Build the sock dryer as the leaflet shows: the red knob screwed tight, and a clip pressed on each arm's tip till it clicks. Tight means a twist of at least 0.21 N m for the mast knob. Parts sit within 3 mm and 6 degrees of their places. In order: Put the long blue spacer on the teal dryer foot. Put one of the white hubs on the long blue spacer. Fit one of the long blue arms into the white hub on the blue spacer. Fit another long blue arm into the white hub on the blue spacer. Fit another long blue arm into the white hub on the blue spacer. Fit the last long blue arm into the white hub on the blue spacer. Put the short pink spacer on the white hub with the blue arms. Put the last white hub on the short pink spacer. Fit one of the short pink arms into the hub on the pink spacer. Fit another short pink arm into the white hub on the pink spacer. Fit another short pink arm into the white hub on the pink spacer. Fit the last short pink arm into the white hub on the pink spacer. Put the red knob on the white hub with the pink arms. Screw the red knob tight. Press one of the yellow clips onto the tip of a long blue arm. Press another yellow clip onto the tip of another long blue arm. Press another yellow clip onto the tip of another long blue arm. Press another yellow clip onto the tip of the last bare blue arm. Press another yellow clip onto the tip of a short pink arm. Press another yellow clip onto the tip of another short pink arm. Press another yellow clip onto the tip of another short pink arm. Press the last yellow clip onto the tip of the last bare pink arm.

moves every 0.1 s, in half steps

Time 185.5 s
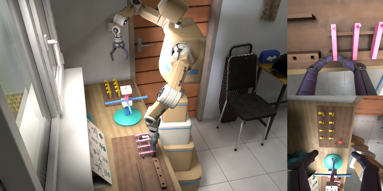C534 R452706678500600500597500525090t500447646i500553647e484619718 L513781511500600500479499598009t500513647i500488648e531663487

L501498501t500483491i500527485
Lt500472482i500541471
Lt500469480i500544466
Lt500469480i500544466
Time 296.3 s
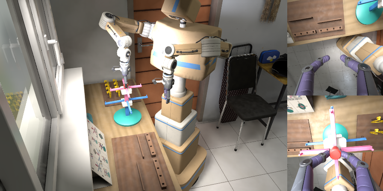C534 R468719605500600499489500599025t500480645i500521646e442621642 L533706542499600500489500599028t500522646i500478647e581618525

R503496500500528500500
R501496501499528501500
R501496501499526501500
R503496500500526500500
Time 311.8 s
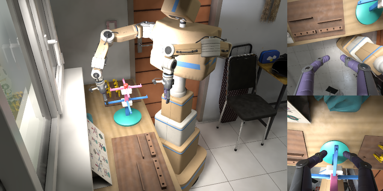C534 R434745595517599505473500596042t500471646i500529646e440647636 L533706542499600500489500599028t500522646i500478647e581617525

R504422504498500507500
R511408509497502511500
R515398513498502510500
R518394513498502507500
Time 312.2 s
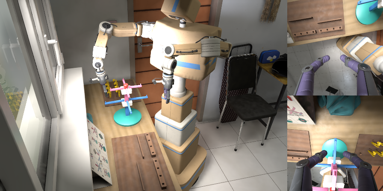C534 R435727596510599502474500597042t500471646i500529646e438635643 L533706542499600500489500599028t500522646i500478647e581617525

R534414512
R548438512501500501500
R547464511e508470500
R537480506e510472496
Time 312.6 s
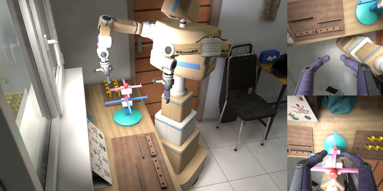C534 R442714598508600502474500597042t500471646i500529646e438626648 L533706542499600500489500599028t500522646i500478647e581618525

R523490503e507484493
hold
hold
R503498503
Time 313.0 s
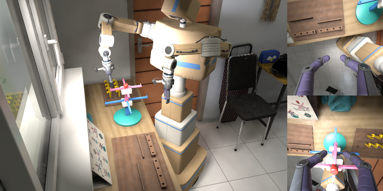C534 R444713598509600502474500597042t500471646i500529646e438624648 L533706542499600500489500599028t500522646i500478647e581618525

hold
hold
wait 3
R504508499
R507520496
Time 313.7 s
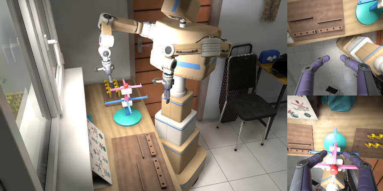C534 R444714598509600502474500597042t500471646i500529646e438625647 L533706542499600500489500599028t500522646i500478647e581618525

R509532494499502501500
R509536494
R509534494
R507528496
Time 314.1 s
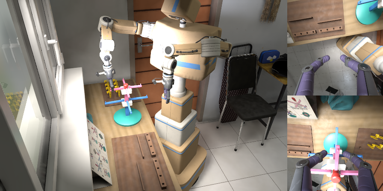C534 R445722597508600502475500597042t500471646i500529646e438629645 L533706542499600500489500599028t500522646i500478647e581618525

R506518494
R506510494
R507502493
R507498493
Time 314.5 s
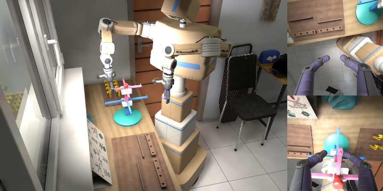C534 R446725595508600502475500597042t500471646i500529646e438631643 L533706542499600500489500599028t500522646i500478647e581618525

R506496492
R504496493
R504498496
hold
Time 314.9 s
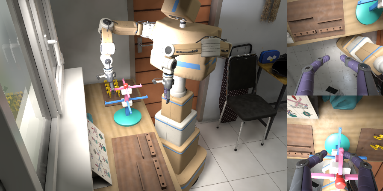C534 R446725594508600502475500597042t500471646i500529646e439631642 L533706542499600500489500599028t500522646i500478647e581618525

hold
hold
R503496500500502500500
hold
R504496499
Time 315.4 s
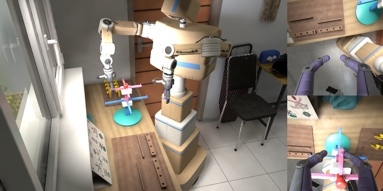C534 R446725594508600502476500597043t500471646i500530646e439631642 L533706542499600500489500599028t500522646i500478647e581618525

hold
Ri500499500
Ri500499501
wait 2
R501496507i500498500
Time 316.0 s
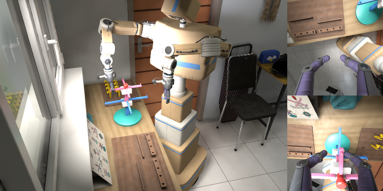C534 R447725594508600502476500597043t500471646i500530647e439631641 L533706542499600500489500599028t500522646i500478647e581618525

R500494514
R497484517
R497472514503500500500i500500499
R498460510
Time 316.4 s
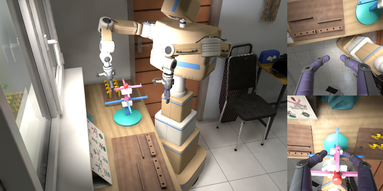C534 R445721596508600503476500597041t500471646i500528647e438630644 L533706542499600500489500599028t500522646i500478647e581618525

R500456503
R501462501500500500500
R501474501
R501486501
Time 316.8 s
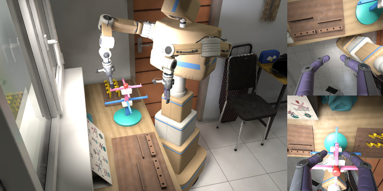C534 R445715597508600502476500597042t500471646i500529646e439626646 L533706542499600500489500599028t500522646i500478647e581618525

R501494501
hold
hold
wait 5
R514496506499500501500
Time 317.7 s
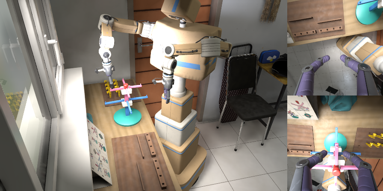C534 R445715597509600503476499597042t500471646i500529646e439626646 L533706542499600500489500599028t500522646i500478647e581618525

R527494510
R544492516499500504500
R555492519498500507500
R568492524498500507500e504488499
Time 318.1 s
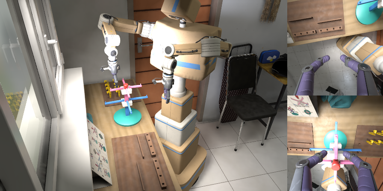C534 R454714600505600501476500597042t500471646i500529646e438625648 L533706542499600500489500599028t500522646i500478647e581618525

R573492526498500507500e507486493
R569496525498500507500e507488487
R561502522499500504500
R541512513
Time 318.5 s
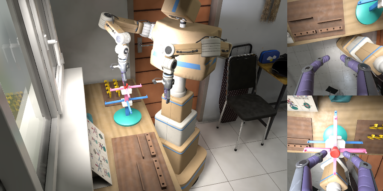C534 R467714604500600500476500597042t500471646i500529646e440622646 L533706542499600500489500599028t500522646i500478647e581618525

R521522507500500500500
R508524503
R506520503
hold
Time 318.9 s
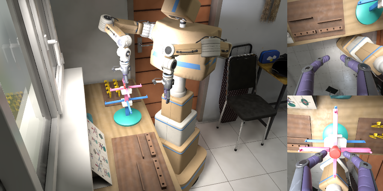C534 R468719605500600500476500597042t500471646i500529646e440625643 L533706542499600500489500599028t500522646i500478647e581618525

hold
R501498501
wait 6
R503496500
hold
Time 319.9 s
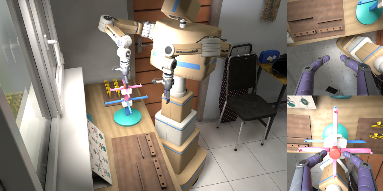C534 R468719605500600500476500597042t500471646i500529646e440626643 L533706542499600500489500599028t500522646i500478647e581618525

R501496499
hold
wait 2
Rt500505500i500495500
hold
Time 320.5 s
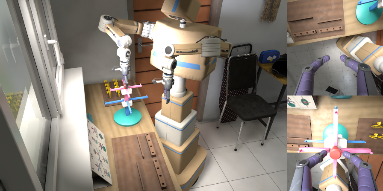C534 R468719605500600500476500597040t500472646i500528646e440626643 L533706542499600500489500599028t500522646i500478647e581618525

hold
Rt500504500i500495500
Rt500504500
Rt500504500i500501500
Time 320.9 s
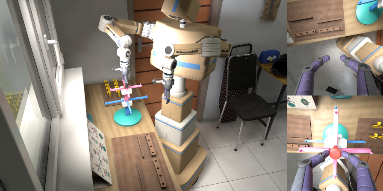C534 R468719605500600500476500597030t500477646i500523647e440626643 L533706542499600500489500599028t500522646i500478647e581618525

Rt500501500i500498500
Rt500512496i500480493
Rt500524489i500463482
Rt500532483i500454471
R504496501500502500500i500455472
